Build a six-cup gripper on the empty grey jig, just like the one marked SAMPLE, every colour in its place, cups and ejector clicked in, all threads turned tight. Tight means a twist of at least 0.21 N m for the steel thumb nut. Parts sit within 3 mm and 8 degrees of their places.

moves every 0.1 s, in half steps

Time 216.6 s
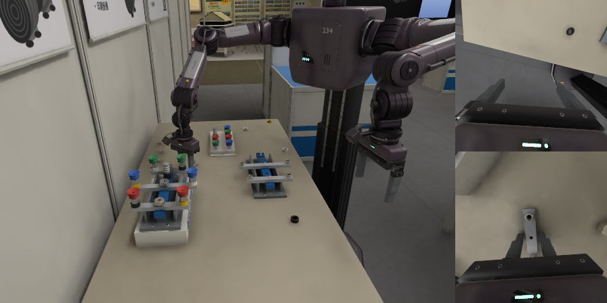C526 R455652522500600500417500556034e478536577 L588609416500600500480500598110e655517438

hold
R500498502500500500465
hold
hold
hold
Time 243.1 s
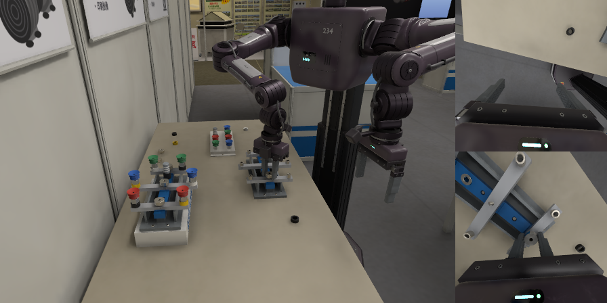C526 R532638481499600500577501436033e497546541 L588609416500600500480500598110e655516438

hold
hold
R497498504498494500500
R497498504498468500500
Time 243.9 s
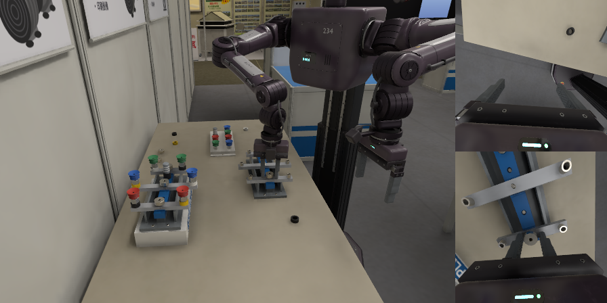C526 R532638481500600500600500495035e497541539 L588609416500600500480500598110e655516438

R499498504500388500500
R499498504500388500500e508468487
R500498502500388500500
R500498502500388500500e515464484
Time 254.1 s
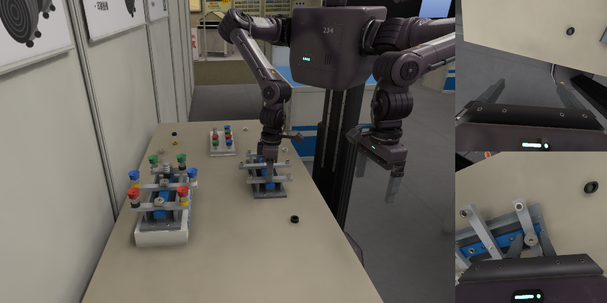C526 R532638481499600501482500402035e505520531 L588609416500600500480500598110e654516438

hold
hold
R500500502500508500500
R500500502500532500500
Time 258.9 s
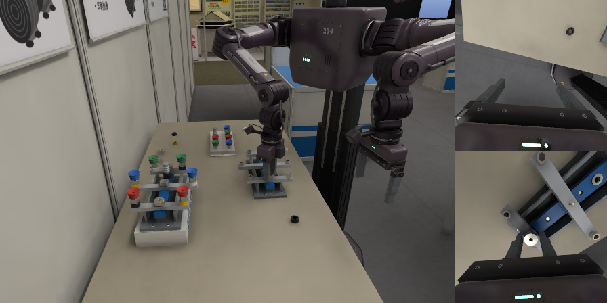C526 R532639481500600500547500588035e498534537 L588609416500600500480500598110e655517438

R502498502498390498500
R501498504500390500500
R499498504500390500500e523468481
R500498502500390500500
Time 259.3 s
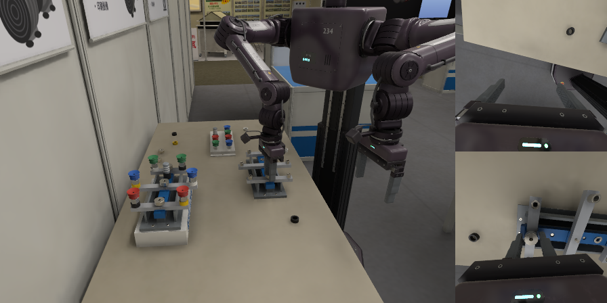C526 R532639481501600500466500594035e501526534 L588609416500600500480500598110e655516438

R500498502500390500500
R499498504500392500500e516482488
R499498504498392500500e507496495
R499500504500390498500e505500497
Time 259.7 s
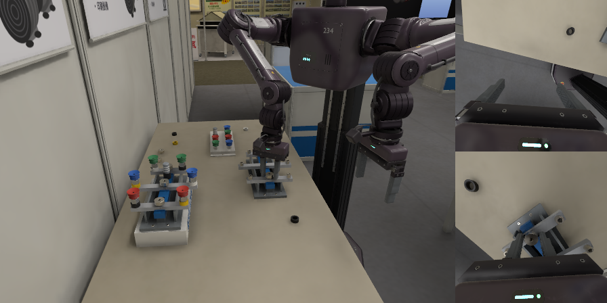C526 R532639481500600501407500537035e504521532 L588609416500600500480500598110e654516438

R500500502500390498500e505500497
R500498502498390500500e502500498
R501498504500390500500e500506498
R500498502500394500500e500508498
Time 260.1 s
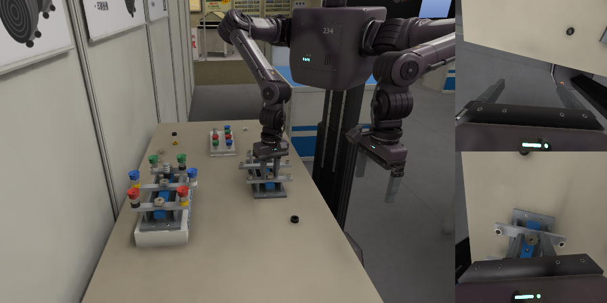C526 R532638481500600501410500456035e504521531 L588609416500600500480500598110e655516438

R500498502500410500500e502500498
R499498504500434500500e502502498
R502498502500464500500
hold
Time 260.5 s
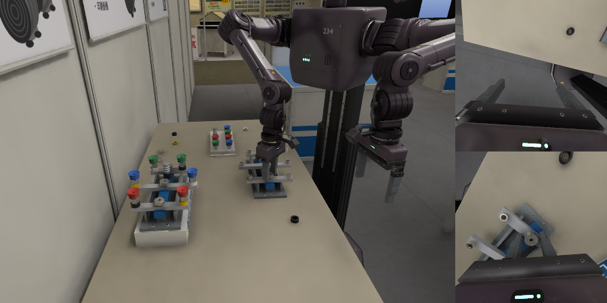C526 R532639481499600501436500423035e505521531 L588609416500600500480500598110e655517438

hold
R499498504500500500465
hold
hold
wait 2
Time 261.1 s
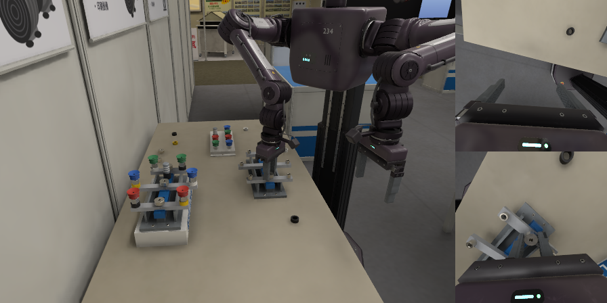C526 R532639481499600501436501423027e505521531 L588609416500600500480500598110e655517438

hold
hold
R502500502498518500500
R502500502498546500500
R502500502500574500500
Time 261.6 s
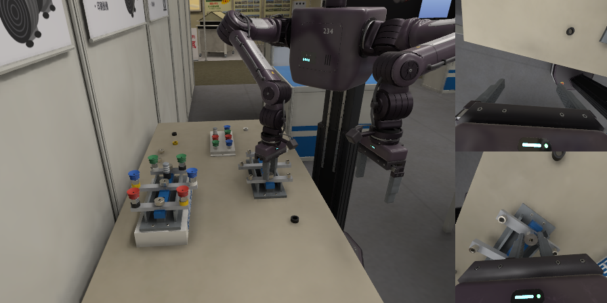C526 R532639481499600501424500435027e504522532 L588609416500600500480500598110e655517438

R502500502500596500500
R502500502498606500500
R502500502498608500500
R502500502500610500500
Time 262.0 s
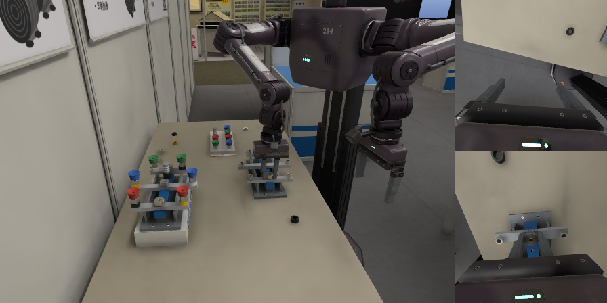C526 R532639481500600501400500506027e499530535 L588609416500600500480500598110e655517438

R502500502500610500500
R502500502500610500500
R502500502500610500500e494532511
R500500502500610500500
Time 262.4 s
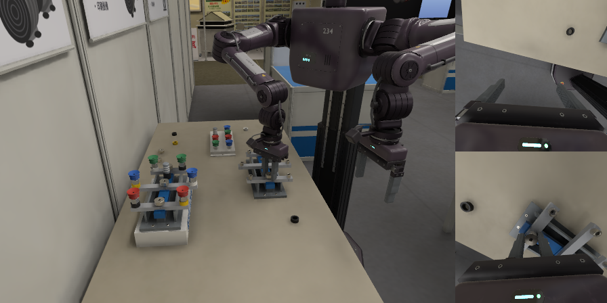C526 R532639481501600500438500579027e497538538 L588609416500600500480500598110e655516438

R500500502500610500500
R500500502500608500500
R500500502500610500500e502516502
R502500502500610500500e502504498
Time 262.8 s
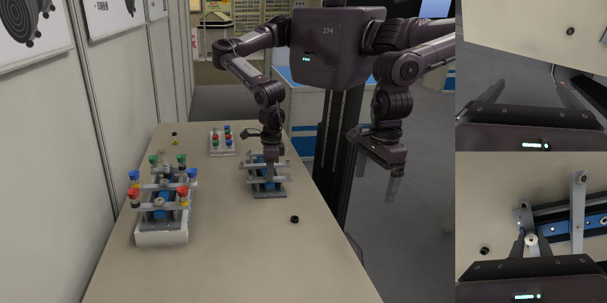C526 R532639481501600499517500599027e496544541 L588609416500600500480500598110e655516438

R502500502500610500500e505504495
R502500502500610500500e505504495
R502500502500610500500e505496493
R502500502500608500500e505500495
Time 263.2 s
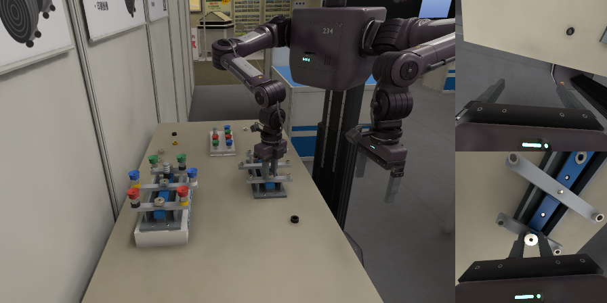C526 R532639481500600499579501562027e496544540 L588609416500600500480500598110e655516438

R500500502500610500500e505500495
R500500502500610500500e505500495
R500500502500610500500e505502495
R502500502500598500500
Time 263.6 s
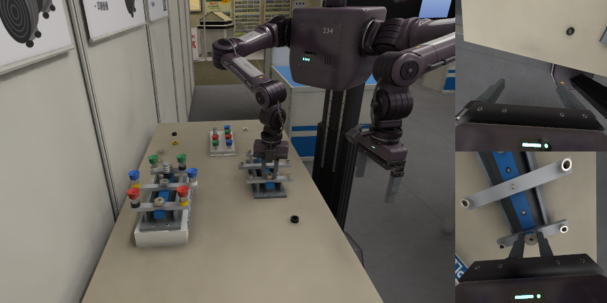C526 R532639481499600499598501483027e496544540 L588609416500600500480500598110e655516438

R502500502500580500500
R502500502500552500500
hold
R502500502500504500500
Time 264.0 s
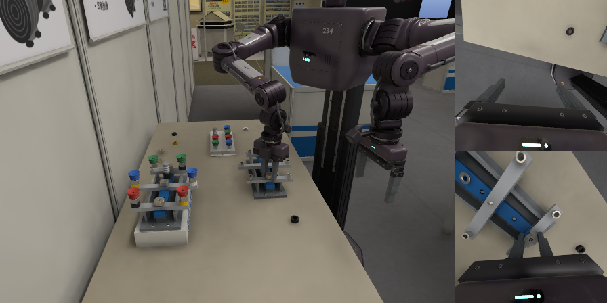C526 R532639481499600500578501437027e497547541 L588609416500600500480500598110e655516438

hold
R502500502500500500510
R502500502500500500508
hold
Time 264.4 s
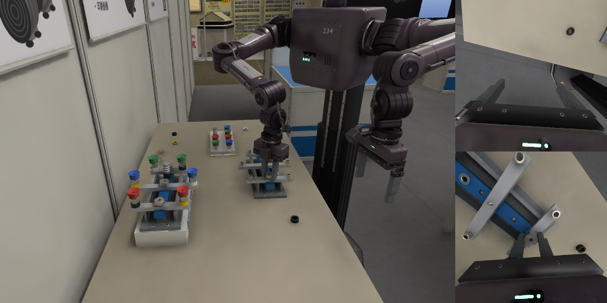C526 R532639481499600500577501436031e497547541 L588609416500600500480500598110e655516438

hold
R499498504500498500500
R499498504500480500500
R499498504500454500500e501482494
